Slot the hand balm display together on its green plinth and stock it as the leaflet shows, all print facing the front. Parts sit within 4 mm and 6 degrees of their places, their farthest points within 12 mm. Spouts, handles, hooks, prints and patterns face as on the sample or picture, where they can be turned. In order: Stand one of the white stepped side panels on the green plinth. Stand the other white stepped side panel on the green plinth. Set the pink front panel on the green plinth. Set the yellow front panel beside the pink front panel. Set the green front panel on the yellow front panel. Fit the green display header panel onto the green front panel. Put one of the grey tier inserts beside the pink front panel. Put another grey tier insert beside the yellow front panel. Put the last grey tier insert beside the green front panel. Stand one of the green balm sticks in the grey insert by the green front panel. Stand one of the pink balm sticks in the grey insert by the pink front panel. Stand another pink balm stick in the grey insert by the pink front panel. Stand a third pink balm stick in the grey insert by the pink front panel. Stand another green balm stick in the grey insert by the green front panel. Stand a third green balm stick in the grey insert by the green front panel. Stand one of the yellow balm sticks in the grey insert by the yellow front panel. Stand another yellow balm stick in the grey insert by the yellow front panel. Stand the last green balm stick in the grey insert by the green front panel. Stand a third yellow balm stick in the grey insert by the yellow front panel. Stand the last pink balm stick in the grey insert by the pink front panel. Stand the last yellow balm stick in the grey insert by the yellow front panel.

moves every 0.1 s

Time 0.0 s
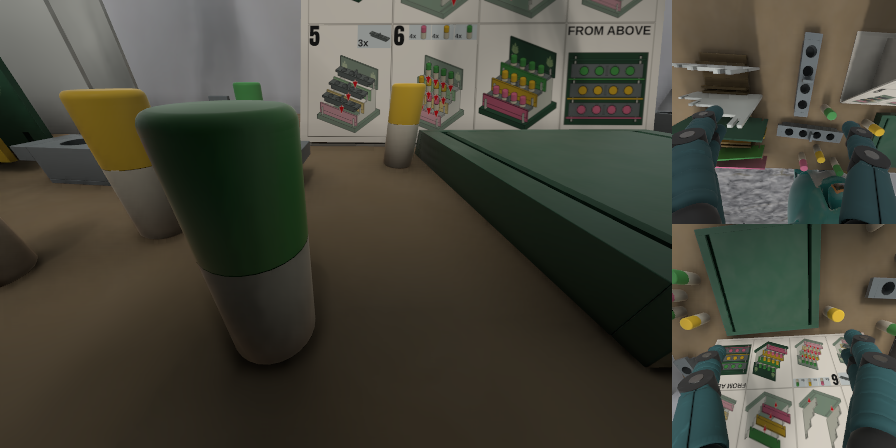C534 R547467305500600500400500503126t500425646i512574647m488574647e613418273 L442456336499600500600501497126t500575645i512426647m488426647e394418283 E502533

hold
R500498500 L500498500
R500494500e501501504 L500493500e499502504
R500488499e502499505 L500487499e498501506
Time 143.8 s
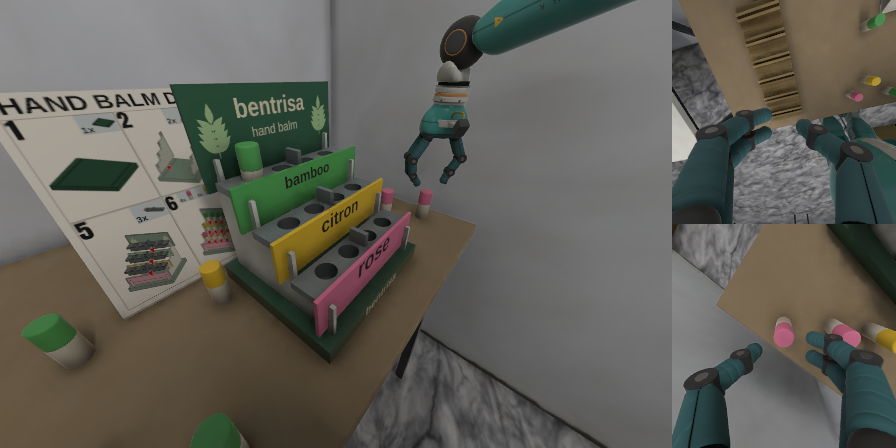C534 R553549370499600500400499496046t500468646i512531647m488531646e597467314 L394489213499600499585502552026t500522645i512479646m488479647e395442139 E470533

R499520499t500505500i500494500
R500520500t500504500i500495500m500496500
R500513500t500504500i500495500m500496500
R500504500t500504500i500495500m500496500
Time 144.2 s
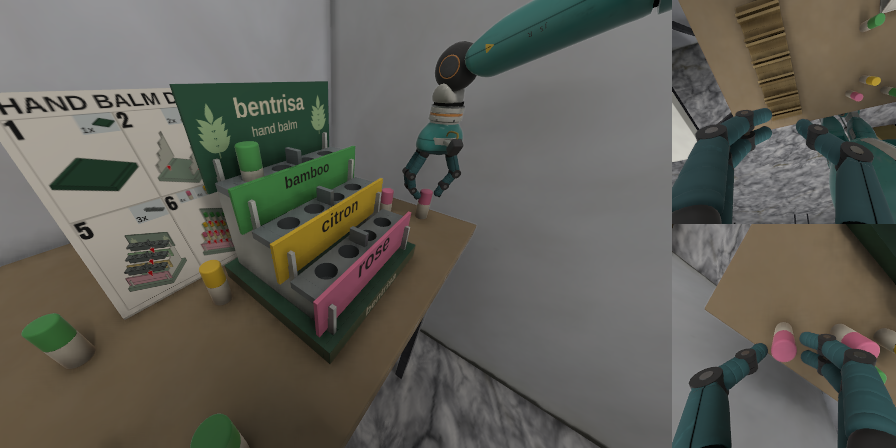C534 R553556370499600500400499496036t500473645i512525647m488527646e595471314 L394489213499600499585502552026t500522645i512479646m488479647e395442139 E470533

Rt500504500i500495500m500496500
Rt500504500i500495500m500496500
Rt500504500i500495500m500496500
Rt500504500i500495500m500496500
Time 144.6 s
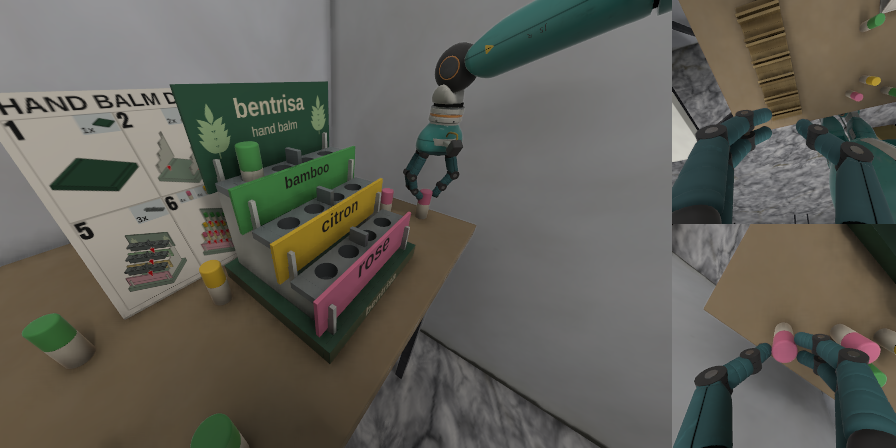C534 R553556370499600500400499496025t500478645i512519647m488522646e596471314 L394489213499600499585502552026t500522645i512479646m488479647e395442139 E470533

R500499500t500499500i500495500m500496500
R500494500i500500499m500496500
R499488500i500501499m500496500
R498477497m500496500
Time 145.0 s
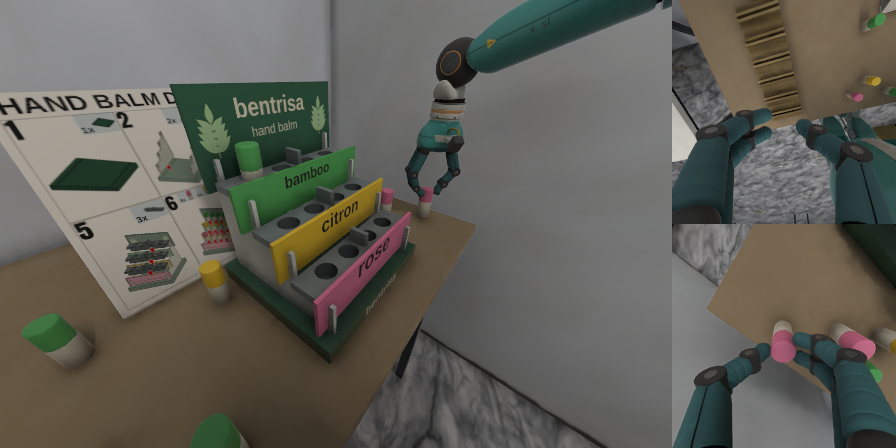C534 R553554370499600500400499496023t500477645i512518646m488517646e596470314 L394489213499600499585502552026t500522645i512479646m488479647e395441139 E470533

R496468492t500501500i500499500m500500499
R489461483500496500500t500505499i500496499m500498499e508476495
R481460473499491500500t500506498
R473461465499484500500m500497499
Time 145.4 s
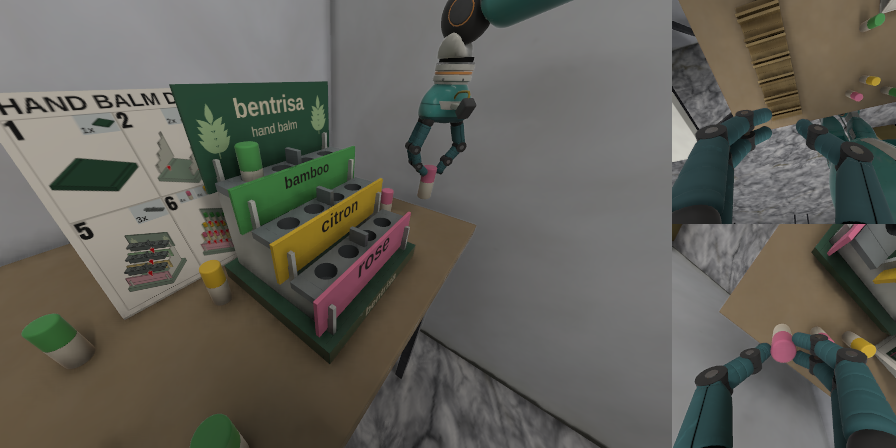C534 R548538362499600500401499490021t500478645i512517646m488517646e600460312 L394489213499600499585502552026t500522645i512479646m488479647e395442139 E470533

R469467461499477501500i500496499m500496499
R466473459499471501500t500506499i500495499m500494499
R464479457499467501500t500507498i500494498m500494498
R462488455499467501500t500508498i500494498m500493498
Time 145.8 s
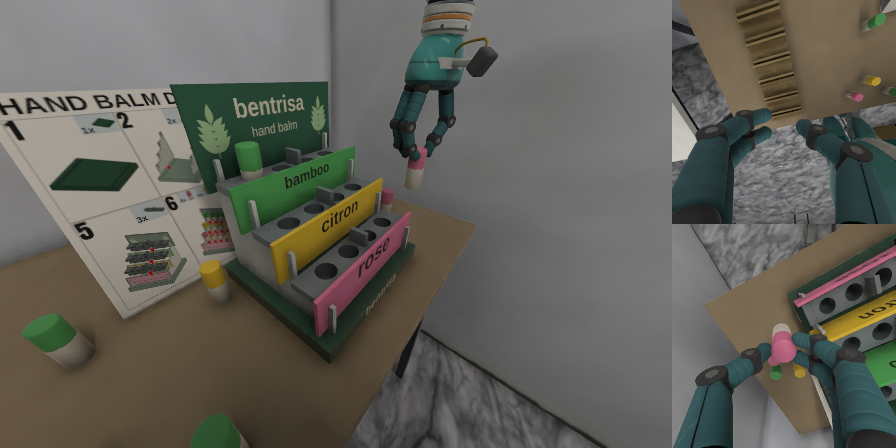C534 R534525344499600500414499450020t500479645i512516646m488516646e600455311 L394489213499600499585502552026t500522645i512479646m488479647e395442139 E470533

R462497454499471501500t500509497i500493498
R464505457499478501500e480502510
R467510462499485501500t500510497i500492498m500492498
R475510472499492500500
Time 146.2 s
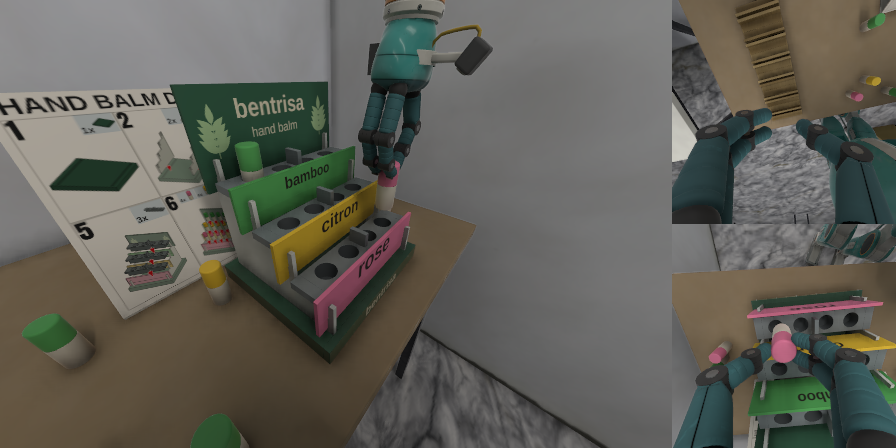C534 R518527325498600498436498423020t500479645i512516646m488516646e592456315 L394489213499600499585502552026t500522645i512479646m488479647e395442139 E470533

R483507484m500492497
R491504493
R498501498499500501500
hold
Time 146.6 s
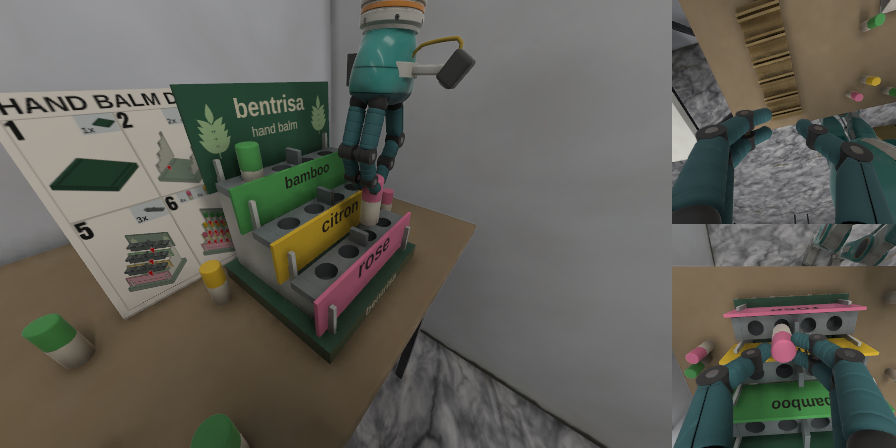C534 R514529320498600498438497421019t500479645i512516646m488515646e588458317 L394489213499600499585502552026t500522645i512479646m488479647e395442139 E470533

hold
R499511501498500499500
R498521501497500499500
R499523501
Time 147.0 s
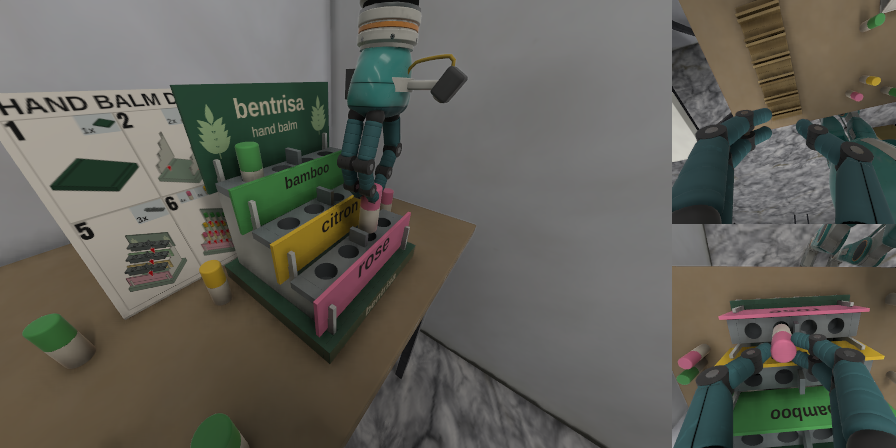C534 R513532321499600495438496421019t500479645i512516646m488515646e586461318 L394489213499600499585502552026t500522645i512479646m488479647e395442139 E470533

R500520501499500500500
R500518500
R500515499
R500508500
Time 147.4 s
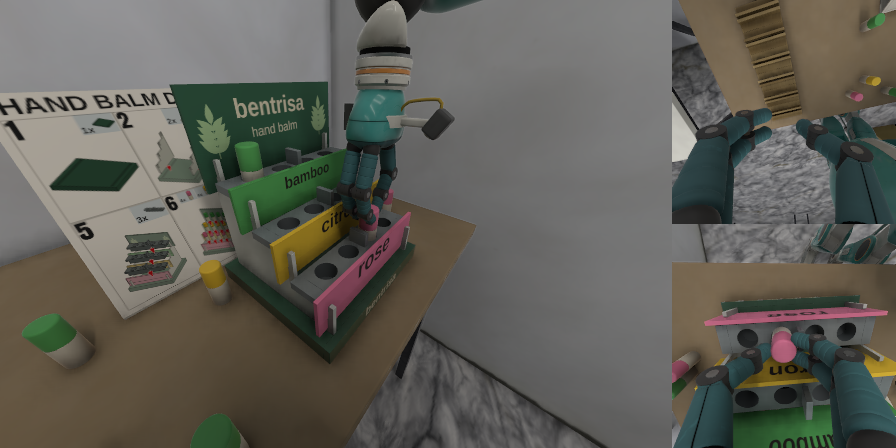C534 R513541321499600494438494422019t500479645i512516646m488515646e585465318 L394489213499600499585502552026t500522645i512479646m488479647e395442139 E470533

hold
R500500500
hold
Rt500508497i500494498m500494498
Rt500503499i500498499m500498499
R500499500t500499500i500501500m500501500
Rt500498500i500502500m500502500
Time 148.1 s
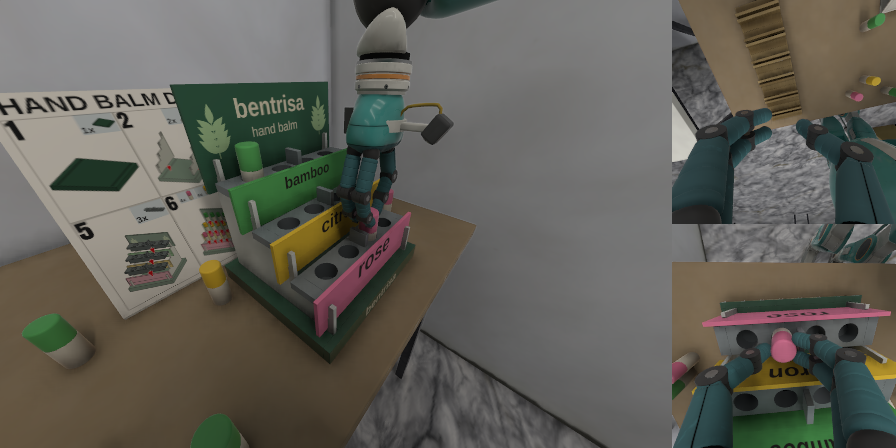C534 R513542321499600494438495422022t500478645i512517646m488517646e585465318 L394489213499600499585502552026t500522645i512479646m488479647e395442139 E470533

R500498500t500497500i500503500m500503500
R500494500t500496500i500504500m500504500
R500490500t500489500i500514500m500514500
R500486500t500492500
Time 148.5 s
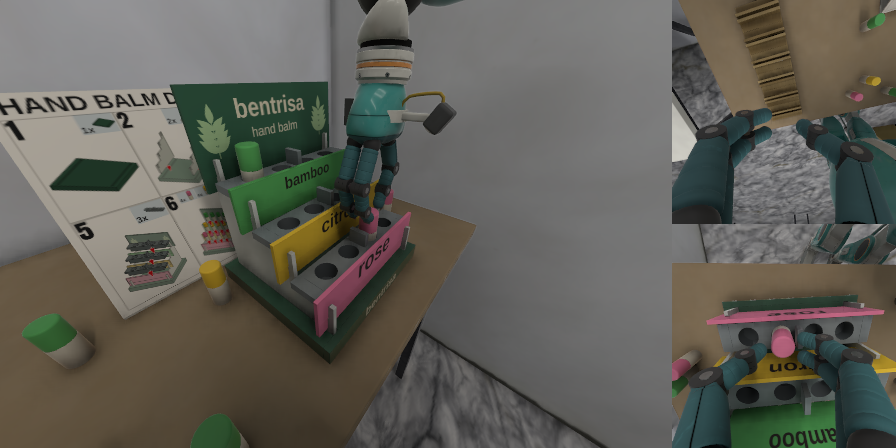C534 R513538321499600494438494422039t500470646i512525647m488526647e586464318 L394489213499600499585502552026t500522645i512479646m488479647e395442139 E470533

R499481499
R496476495500499500500
R492473490500497500500e494485500
R484480479500492500500
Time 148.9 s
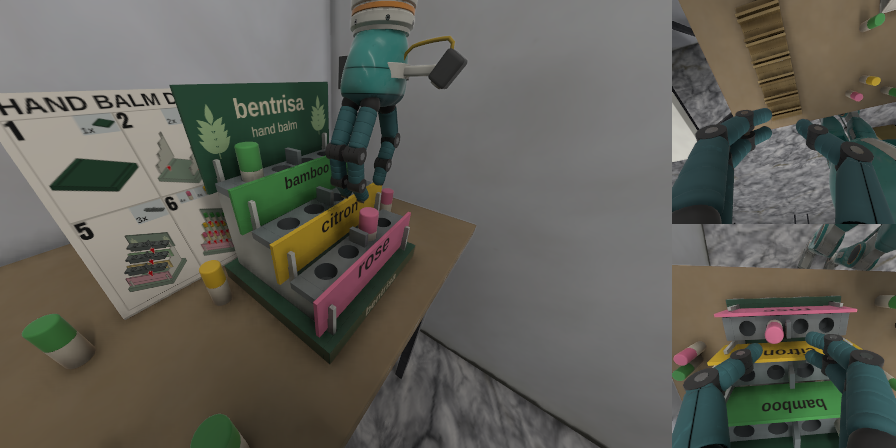C534 R510528318499600494441495419047t500467645i512532647m488532647e585459318 L394489213499600499585502552026t500522645i512479646m488479647e395442139 E470533

R476490468501486499500
R469497459501476499500
R464500455501466500500
R465503455501459500500
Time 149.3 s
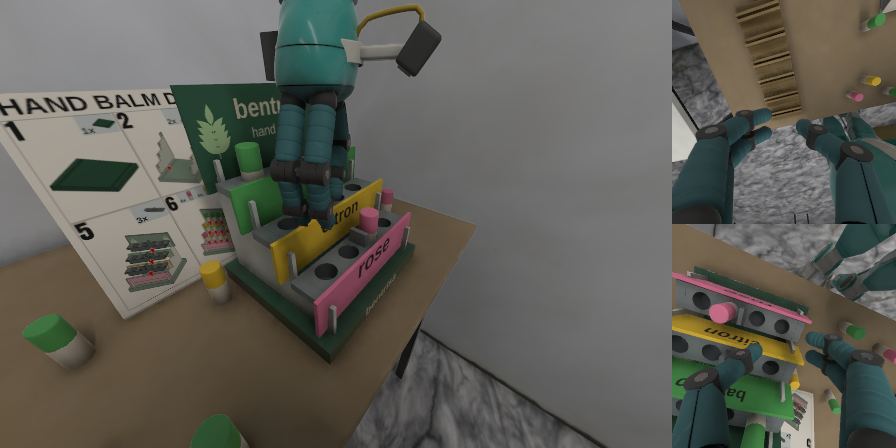C534 R497527300502600496480497402047t500467645i512532647m488532647e569460321 L394490213499600499585502552026t500522645i512479646m488479647e395442139 E470533

R468503458500457501500
R471504461500456501500e453503499
R471505462501456501500
R472505463501456501500
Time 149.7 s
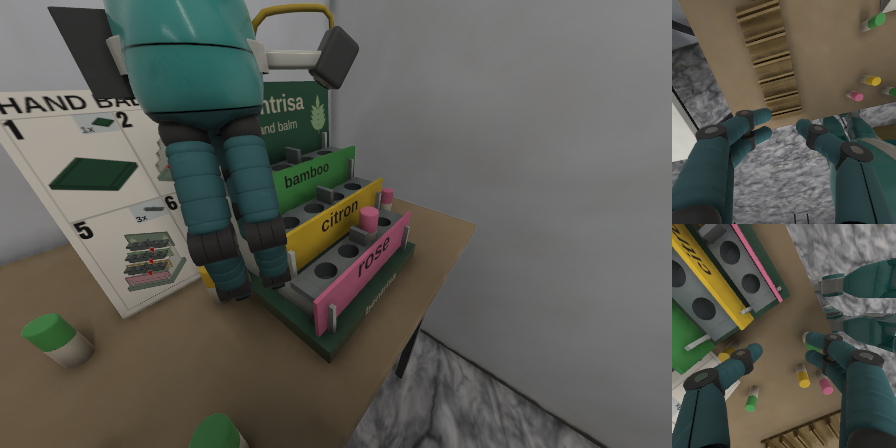C534 R483529282504600499545498411047t500467645i512532647m488532647e547461321 L394489213499600499585502552026t500522645i512479646m488479647e395441139 E470533

R473505464500456501500
R472507464500456501500
R472508463500457502500
R470509461500457502500
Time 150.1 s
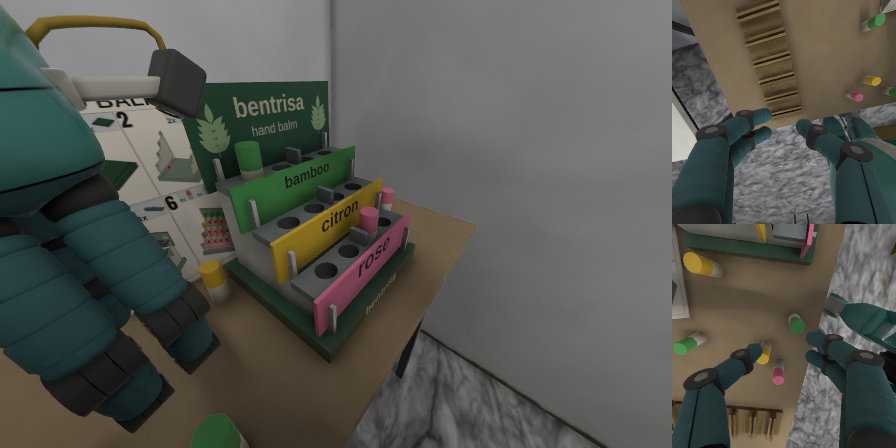C534 R471532266502600502591499459047t500467645i512532647m488532647e528465315 L394489213499600499585502552026t500522645i512479646m488479647e395441139 E470533

R468510458499457501500
R467512457499461501500
R467515457499467502500
R473520464499478501500
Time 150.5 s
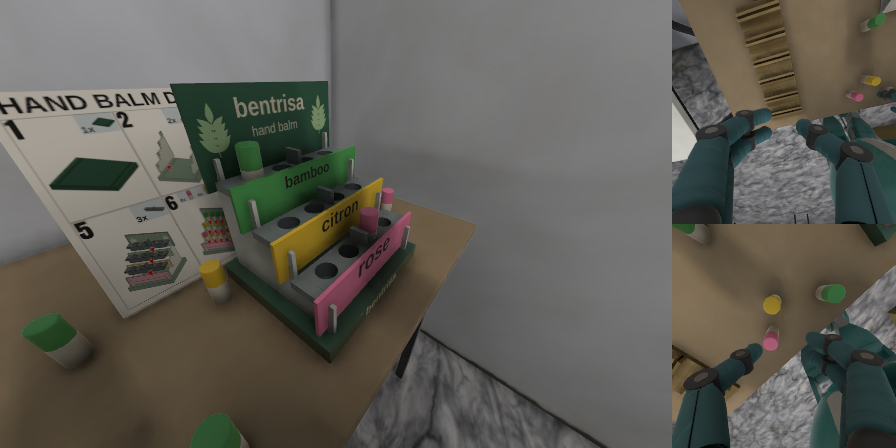C534 R456538248501600501599499512047t500467645i512532647m488532647e508469302 L394489213499600499585502552026t500522645i512479646m488479647e395441139 E470533

R481523474500487501500
R489523486500494501500
R495521494
R499513499
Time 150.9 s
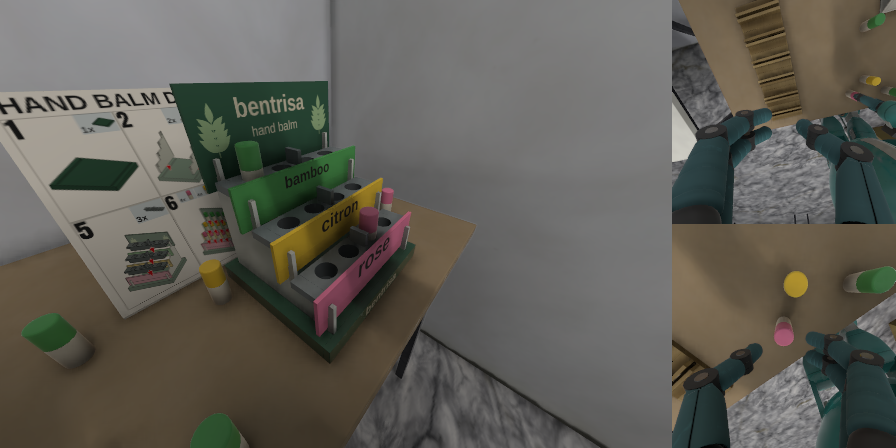C534 R452548242501600501598499521047t500467645i512532647m488532647e501475295 L394489213499600499585502552026t500522645i512479646m488479647e395441139 E470533

hold
hold
hold
R500507500500499500500t500505500i500495500m500495500
R500514501
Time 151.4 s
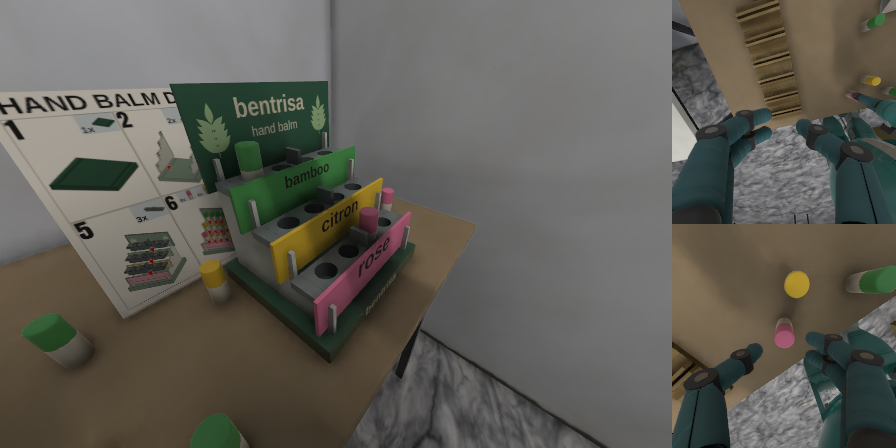C534 R452549242500600501598499521046t500468645i512531647m488531647e501476295 L394489213499600499585502552026t500522645i512479646m488479647e395441139 E470533

R501520501t500505500i500495500m500495500
R500520500t500505500i500495500m500495500
R500513499t500505500i500495500m500495500
R500504500t500505500i500495500m500495500
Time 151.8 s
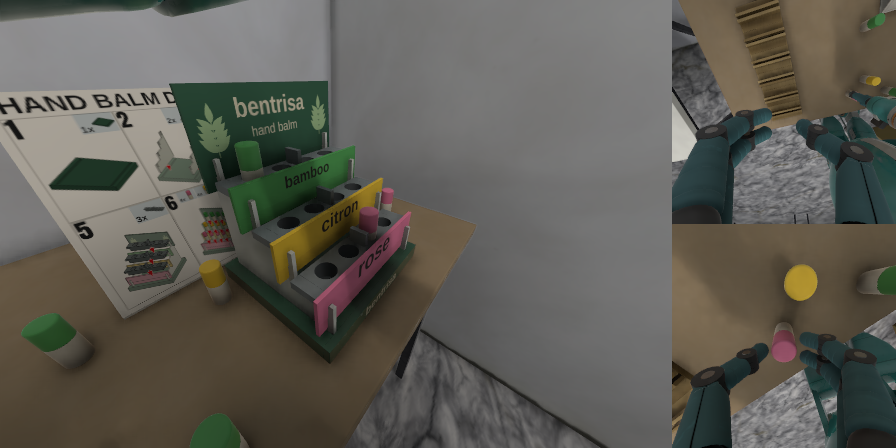C534 R452557242501600501598499521032t500475645i512524647m488524647e501481294 L394489213499600499585502552026t500522645i512479646m488479647e395441139 E470533

Rt500505500i500495500m500495500
Rt500505500i500495500m500495500
Rt500505500i500495500m500495500
Rt500502500i500495500m500495500
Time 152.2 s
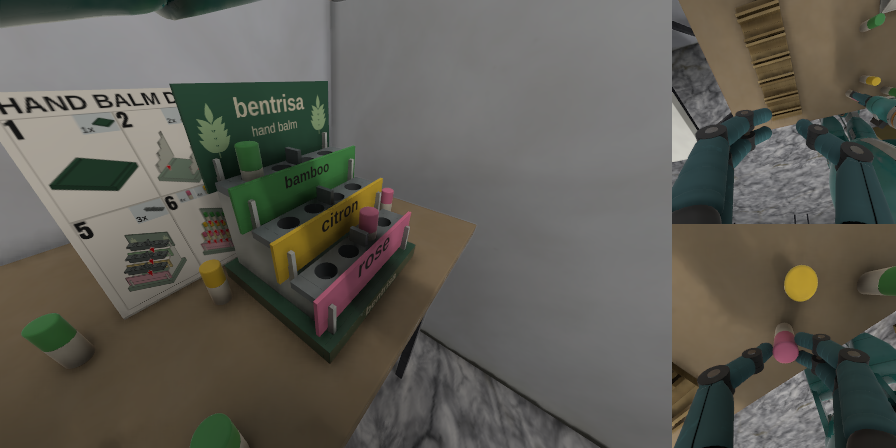C534 R452557243500600501598499521022t500480646i512519647m488519647e501481294 L394489213499600499585502552026t500522645i512479646m488479647e395441139 E470533

R500499500t500502499i500499499m500499499
R500494500t500506498i500497499m500497499
R501487501t500511496i500494498m500494498
R504476503t500512496i500492498m500492498
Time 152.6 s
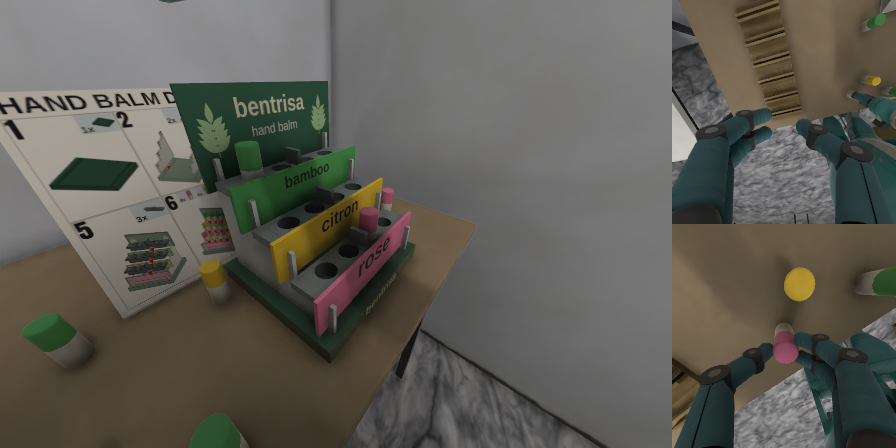C534 R452554243500600502598499521020t500481645i512519647m488519647e501479295 L394489213499600499585502552026t500522645i512479646m488479647e395441139 E470533

R508466506500498500500i500491497m500491497
R520462516500495500500
R533464524500491499500
R543469532500486499500
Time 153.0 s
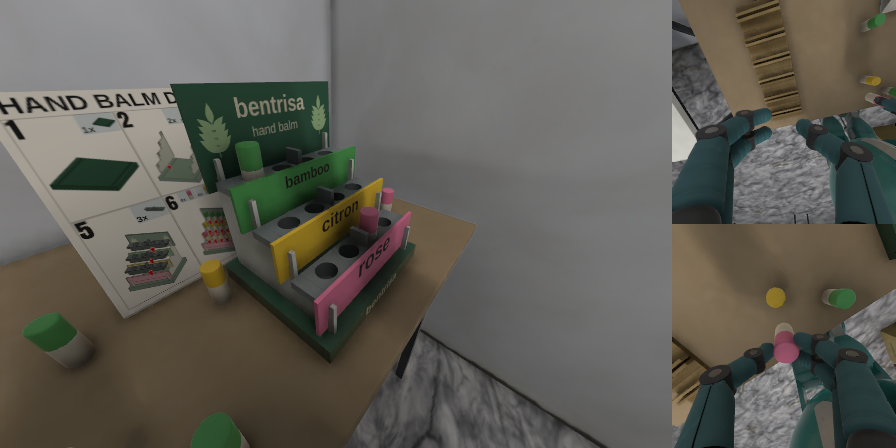C534 R459540248500600502596500526019t500482645i512518646m488518646e509469303 L394489213499600499585501552026t500522645i512479646m488479647e395441139 E470533

R548474536500482499500
R548479542500480498500
R545482547501478498500e561482526
R539487552501478498500e564485520
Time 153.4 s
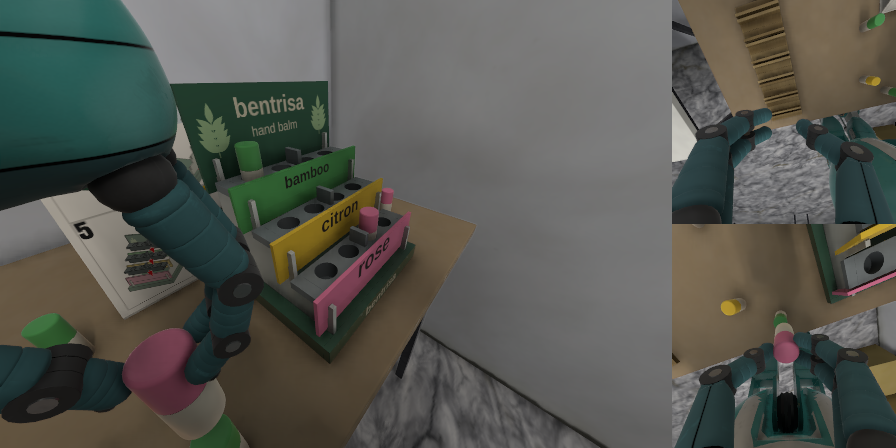C534 R482528267501600503583498556019t500482645i512518646m488518646e534461317 L394489213499600499585501552026t500522645i512479646m488479647e395441139 E470533

R535491557501479498500e565489515
R532496559500482499500e563494509
R530500559500486499500e559497504
R529502559501491499500
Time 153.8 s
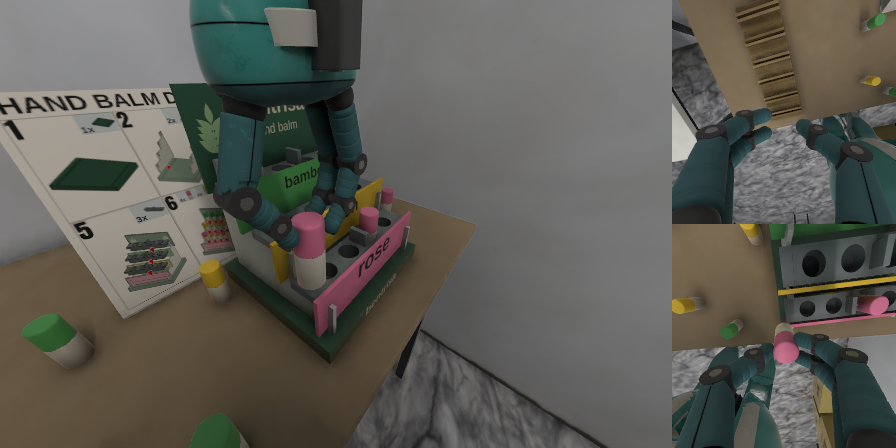C534 R495526289502600503567497574019t500482645i512518646m488518646e562458321 L394489213499600499585501552026t500522645i512479646m488479647e395441139 E470533

R527505554501495499500
R521506540
R514506526
R506504512
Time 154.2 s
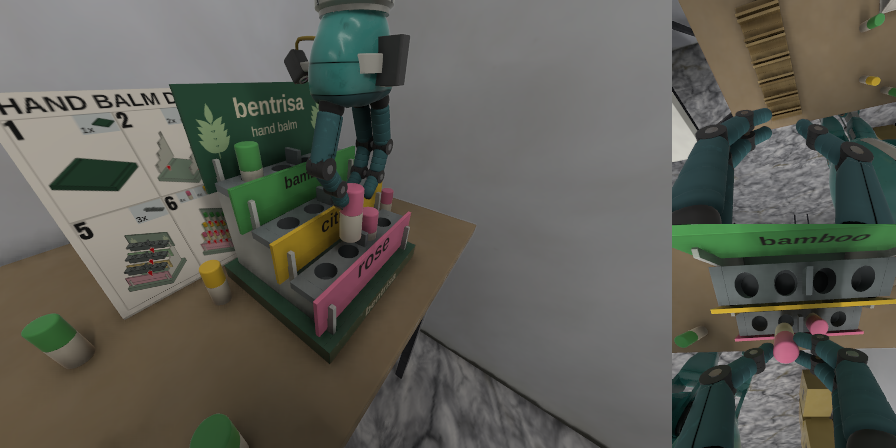C534 R506528310503600503562496578019t500482645i512518646m488518646e577459320 L394489213499600499585501552026t500522645i512479646m488479647e395441139 E470533

hold
R500500499
R500500499
R500502500
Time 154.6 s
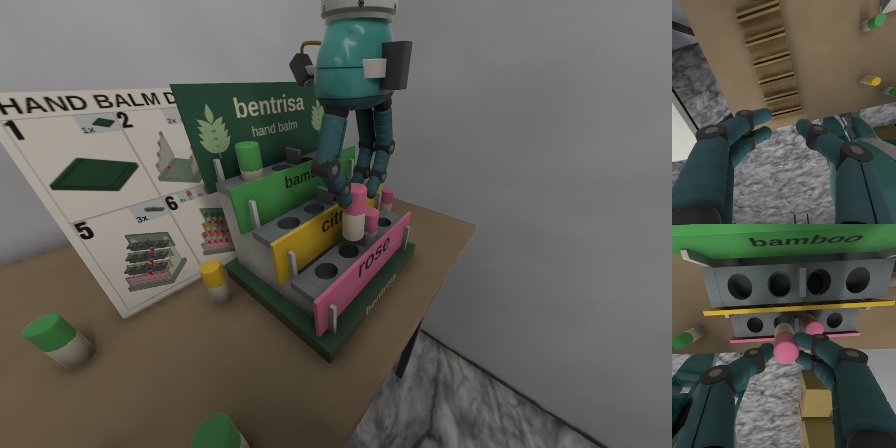C534 R506529311503600504562496578019t500482645i512518646m488518646e577459320 L394489213499600499585502552026t500522645i512479646m488479647e395442139 E470533

R497511500
R495522499
R497524499
R499521500
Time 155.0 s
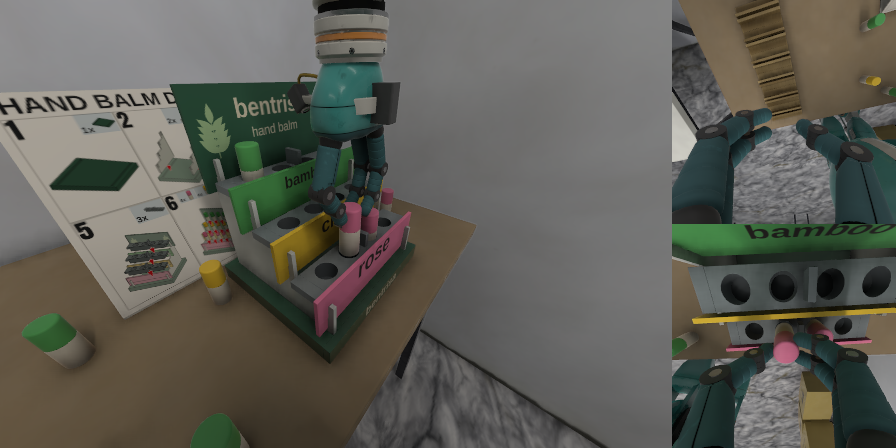C534 R505536311503600503562495578019t500482645i512518646m488518646e575463321 L394489213499600499585502552026t500522645i512479646m488479647e395441139 E470533

R500518500
R500514500
R500508500
hold
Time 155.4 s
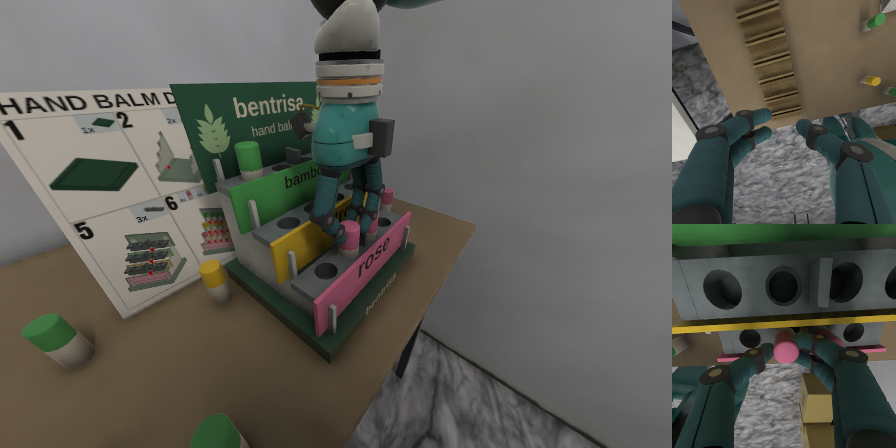C534 R505542311503600504562495578019t500482645i512518646m488518646e574467321 L394489213499600499585502552026t500522645i512479646m488479647e395441139 E470533

hold
R500500500t500508497i500494498m500494498
Rt500503499i500498499m500498499
R500499500t500499500i500501500m500501500
R500498500t500498500i500502500m500502500
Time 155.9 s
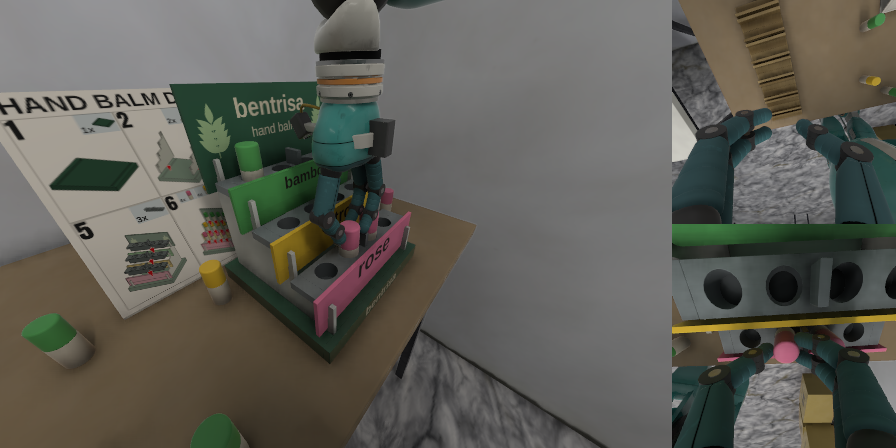C534 R505542311503600504562495578022t500480645i512520647m488520647e575467321 L394489213499600499585502552026t500522645i512479646m488479647e395441139 E470533

R500494500t500497500i500503500m500503500
R500490500t500496500i500504500m500504500e501491499
R500485500t500488500i500511500m500511500e502488499
R501481501i500510500
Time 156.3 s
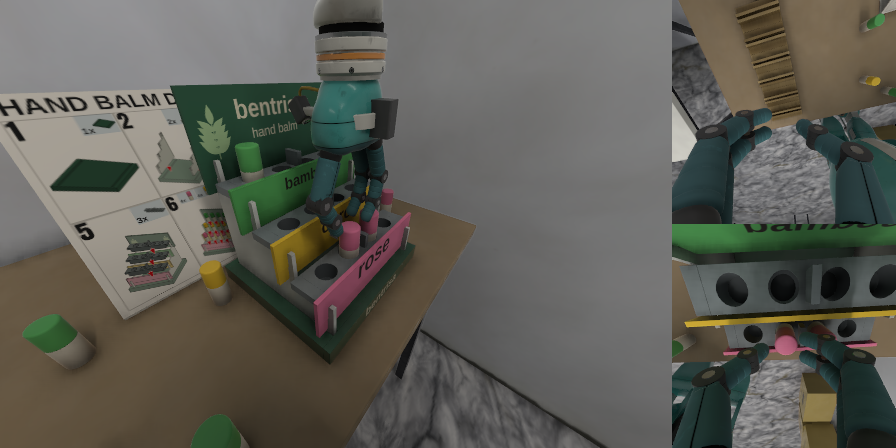C534 R505538311502600504562495578033t500475646i512525647m488525647e575464320 L394490213499600499585502552026t500522645i512479646m488479647e395442139 E470533

R504476505500501500500
R507471511500502500500t500497500
R515477523500505500500
R521487536500510500500
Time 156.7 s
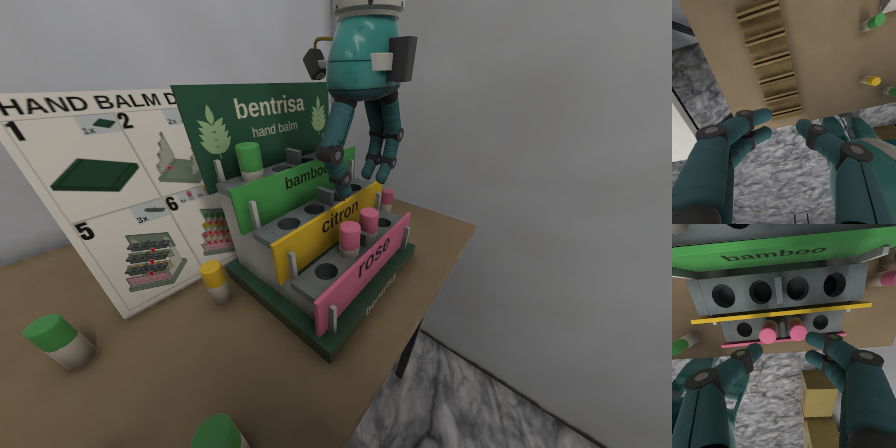C534 R510527319503600504567495574047t500467645i512532647m488532647e581458319 L394490213499600499585501552026t500522645i512479646m488479647e395442139 E470533

R523493547499516501500
R523494554499521501500
R523493556499525501500
R523493556500528501500e505497498
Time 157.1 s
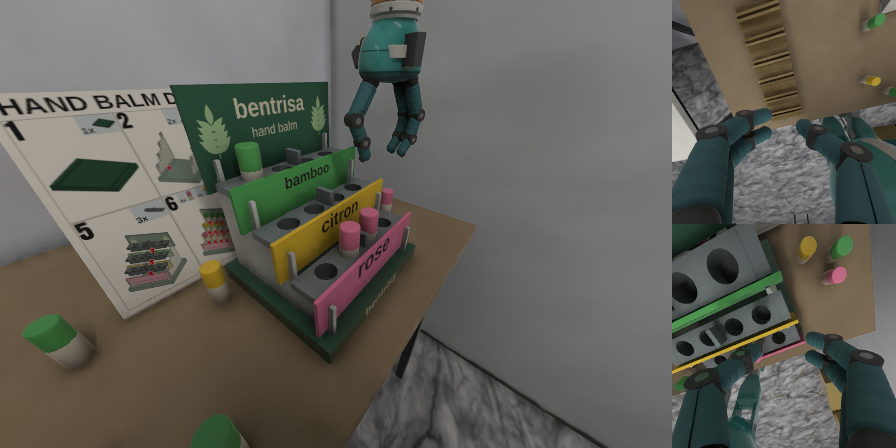C534 R520523342501600501588499548047t500467645i512532647m488532647e588457316 L394490213499600499585502552026t500522645i512479646m488479647e395442139 E470533

R522502554500528500500
R521514552500526501500
R519529546500523501500
R515538538501519500500
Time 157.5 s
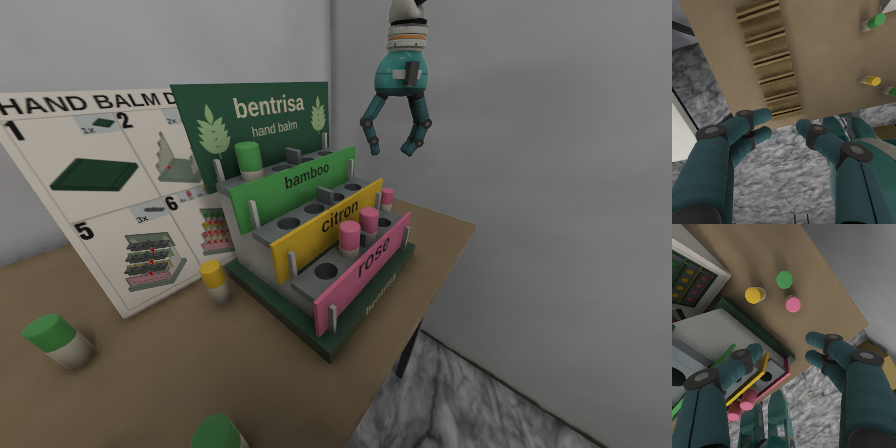C534 R529531363500600499599500511047t500467645i512532647m488532647e587460317 L394489213499600499585502552026t500522645i512479646m488479647e395442139 E470533

R510540527501513500500
R505535518501507500500
R502528509501503500500
R500522503
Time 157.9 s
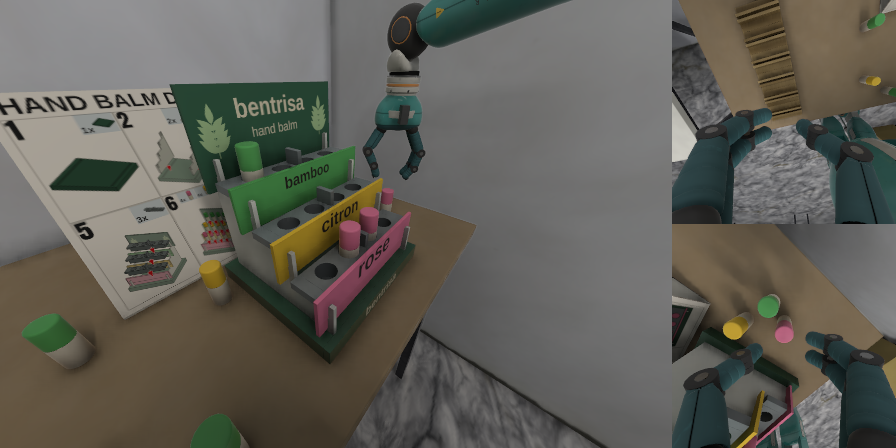C534 R531545371500600500600500501047t500467645i512532647m488532647e582469319 L394489213499600499585502552026t500522645i512479646m488479647e395442139 E470533

R500512500
R499504500
hold
hold
R500508500500501500500t500504500i500496500m500496500
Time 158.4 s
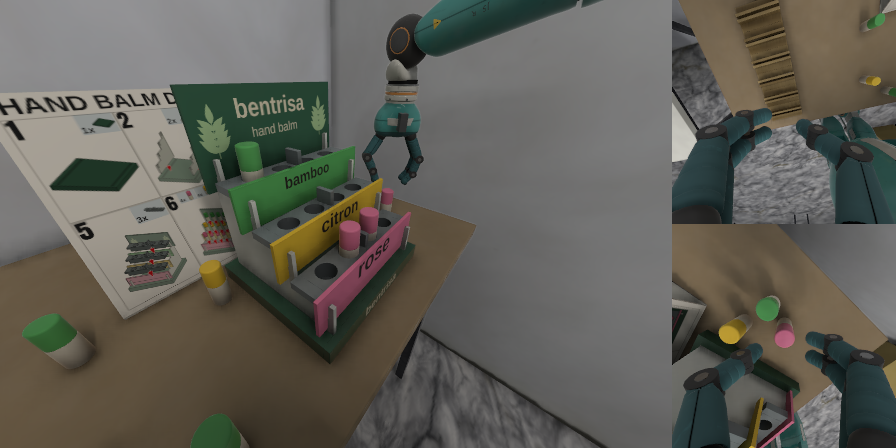C534 R531547371500600500600500502047t500467645i512532647m488532647e582470319 L394489213499600499585502552026t500522645i512479646m488479647e395442139 E470533

R501516500t500505500i500495500m500495500
R501520499t500505500i500495500m500495500
R500520500t500505500i500495500m500495500
R500513500t500505500i500495500m500495500
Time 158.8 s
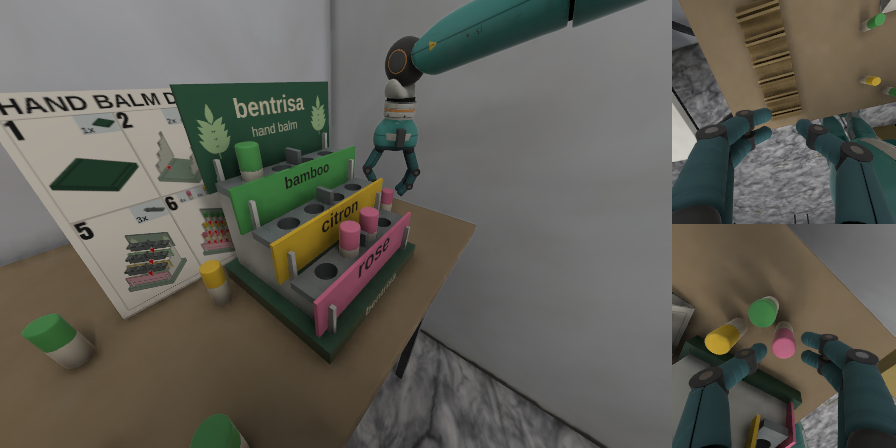C534 R531554371500600500600500501037t500472645i512527647m488527647e580475319 L394489213499600499585502552026t500522645i512479646m488479647e395442139 E470533

R500504500t500505500i500495500m500495500
Rt500505500i500495500m500495500
Rt500505500i500495500m500495500
Rt500505500i500495500m500495500
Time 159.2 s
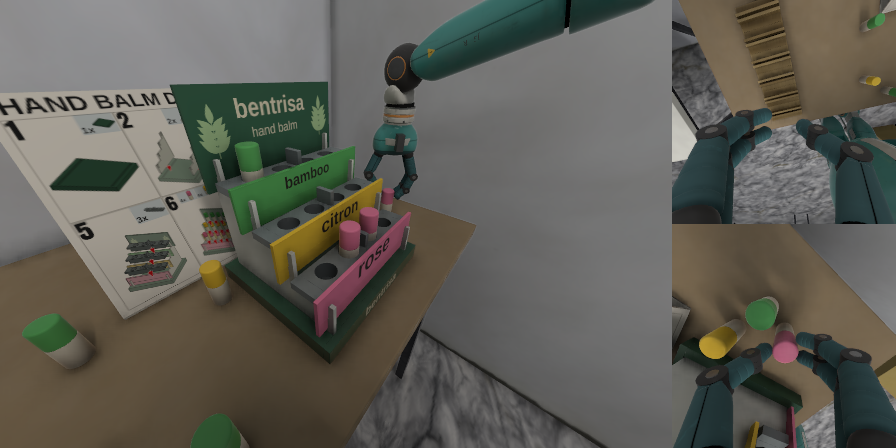C534 R531556371500600500600500501024t500479645i512520647m488520647e580475319 L394489213499600499585502552026t500522645i512479646m488479647e395442139 E470533

Rt500505500i500495500m500495500
R500499500t500502499i500499499m500499499
R500494500t500506497i500496498m500496498
R500487500t500510496i500493497m500493497
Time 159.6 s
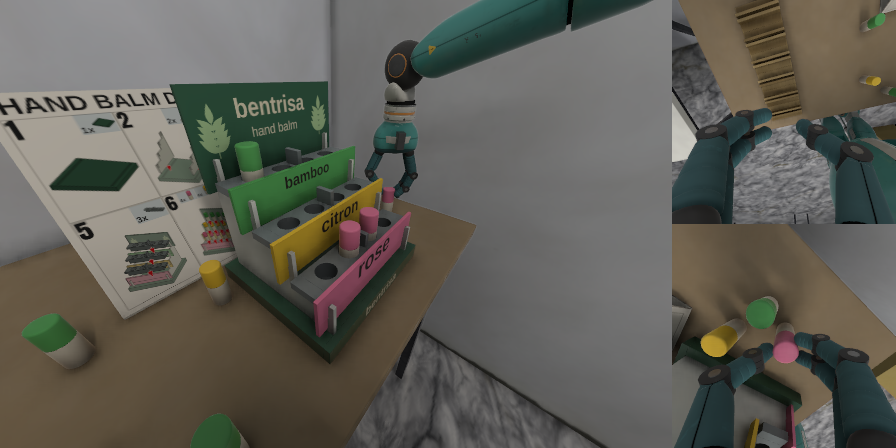C534 R531554371500600500600500501021t500481645i512519646m488519646e580475319 L394489213499600499585502552026t500522645i512479646m488479647e395442139 E470533

R499475500t500511496i500492497m500492497
R499463499500498500500e505478499
R498449496500495500500i500492498m500492498
R497440493500492500500
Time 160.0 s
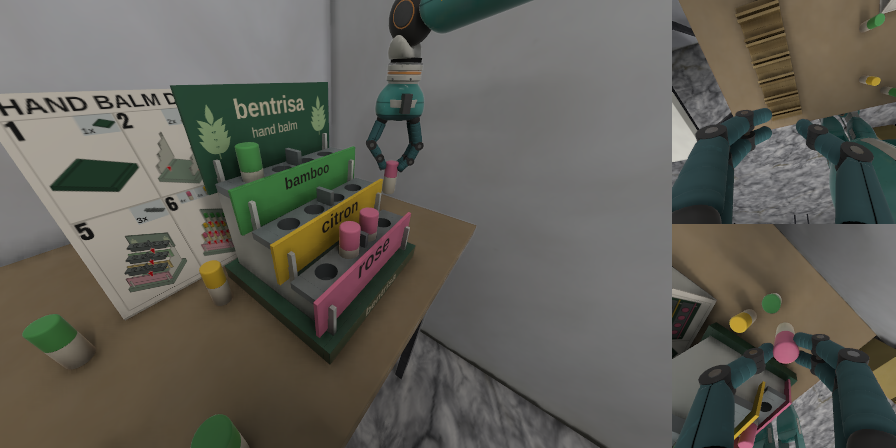C534 R530536369500600501600500506020t500482645i512518646m488518646e583466319 L394490213499600499585502552026t500522645i512479646m488479647e395442139 E470533

R493438486499488499500
R489444478499485499500
R482460465500482499500
R477477453500481499500
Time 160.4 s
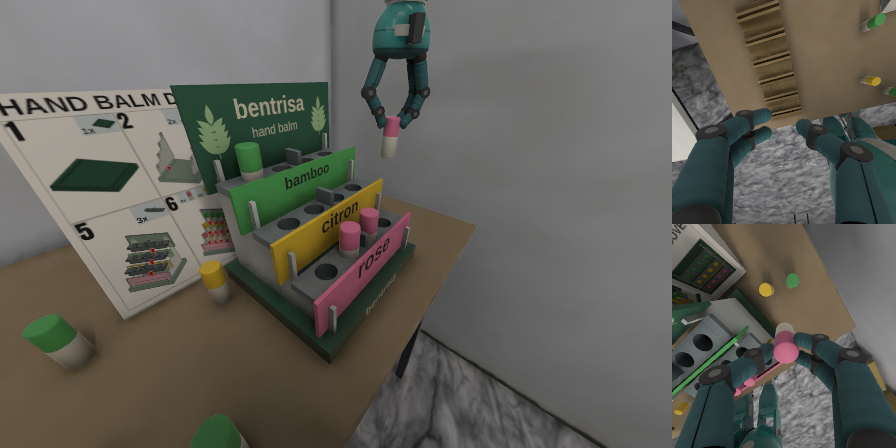C534 R526516359501600501596499526019t500482645i512518646m488518646e587455317 L394490213499600499585502552026t500522645i512479646m488479647e395442139 E470533

R474491445500480499500
R471497441500479500500
R470501440499479500500e490495503
R470504440499479499500e483496505
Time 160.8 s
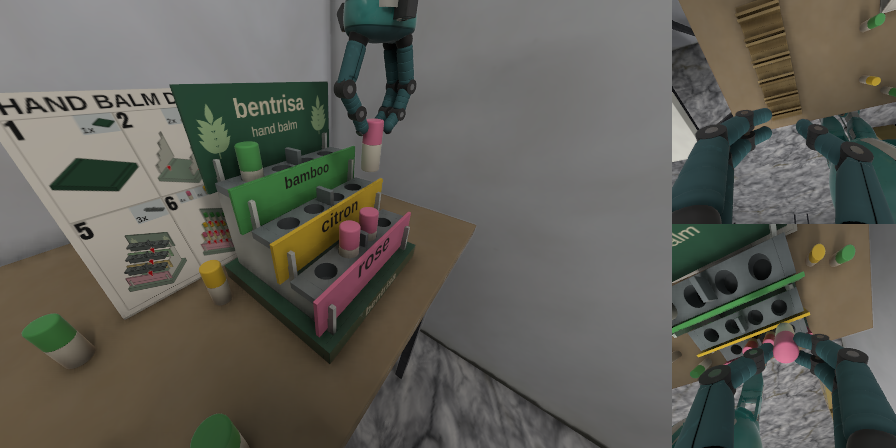C534 R512514331502600502581497558019t500482645i512518646m488518646e585452317 L394489213499600498585502552026t500522645i512479646m488479647e395441139 E470533

R470505440500481499500
R471505442500483500500
R475509447499487500500
R479513456499491500500
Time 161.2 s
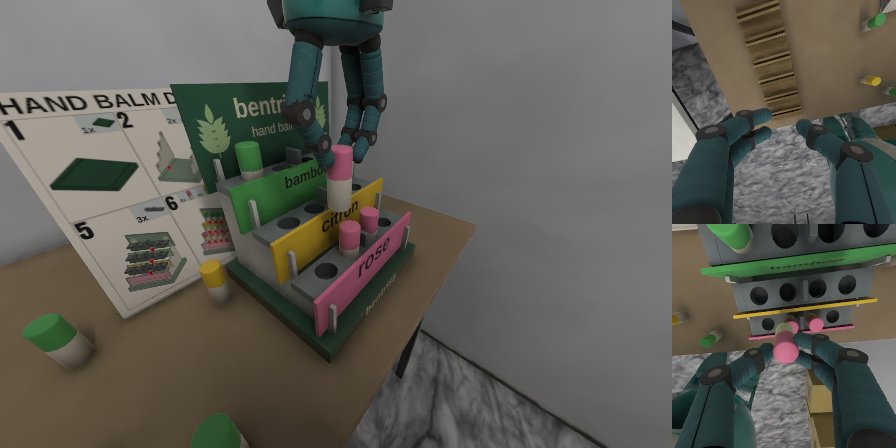C534 R502517309502600503567496574019t500482645i512518646m488518646e573453320 L394489213499600499585502552026t500522645i512479646m488479647e395442139 E470533

R488522472500494500500
R497530488500497500500
R500529496e497513502
R501525499499499500500
